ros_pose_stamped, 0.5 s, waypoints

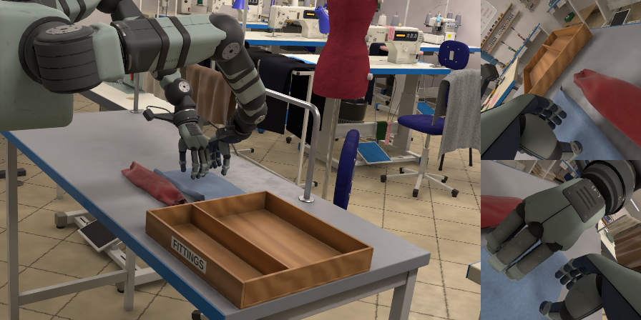R 551 3 864, 0 1 -100, 0 100 1, 39, tips 12 14 104, 18 65 105, 3 66 105, -10 65 102. L 466 2 865, -1 0 -100, 0 100 0, 39, tips 13 -14 104, 18 -65 105, 3 -65 105, -10 -66 102. Base. Camera -320 -1207 1354, 59 75 -30, 80 -59 9
right_pose: {position: {x: 0.5508, y: 0.0026, z: 0.8639}, orientation: {x: -0.001, y: 1.000, z: 0.005, w: 0.000}}
right_gripper: {position: 0.0391}
right_thumb: {thumb_x: 0.0124, thumb_y: 0.0137, thumb_z: 0.1043}
right_index: {index_x: 0.0180, index_y: 0.0653, index_z: 0.1052}
right_middle: {middle_x: 0.0031, middle_y: 0.0656, middle_z: 0.1053}
right_ring: {ring_x: -0.0103, ring_y: 0.0653, ring_z: 0.1021}
left_pose: {position: {x: 0.4658, y: 0.0024, z: 0.8646}, orientation: {x: 0.000, y: -1.000, z: 0.002, w: 0.006}}
left_gripper: {position: 0.0388}
left_thumb: {thumb_x: 0.0129, thumb_y: -0.0136, thumb_z: 0.1042}
left_index: {index_x: 0.0176, index_y: -0.0654, index_z: 0.1053}
left_middle: {middle_x: 0.0028, middle_y: -0.0648, middle_z: 0.1053}
left_ring: {ring_x: -0.0103, ring_y: -0.0657, ring_z: 0.1024}
base: {forward: 0.0000, left: 0.0000, turn_left: 0.000}

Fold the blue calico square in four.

right_pose: {position: {x: 0.5496, y: 0.0013, z: 0.8339}, orientation: {x: 0.000, y: 1.000, z: 0.005, w: 0.000}}
right_gripper: {position: 0.0394}
right_thumb: {thumb_x: 0.0126, thumb_y: 0.0136, thumb_z: 0.1043}
right_index: {index_x: 0.0180, index_y: 0.0651, index_z: 0.1053}
right_middle: {middle_x: 0.0031, middle_y: 0.0652, middle_z: 0.1053}
right_ring: {ring_x: -0.0103, ring_y: 0.0649, ring_z: 0.1021}
left_pose: {position: {x: 0.4626, y: 0.0010, z: 0.8344}, orientation: {x: 0.000, y: -1.000, z: 0.003, w: 0.006}}
left_gripper: {position: 0.0391}
left_thumb: {thumb_x: 0.0130, thumb_y: -0.0134, thumb_z: 0.1042}
left_index: {index_x: 0.0176, index_y: -0.0655, index_z: 0.1053}
left_middle: {middle_x: 0.0029, middle_y: -0.0640, middle_z: 0.1052}
left_ring: {ring_x: -0.0102, ring_y: -0.0655, ring_z: 0.1024}
base: {forward: -0.0001, left: 0.0000, turn_left: 0.000}
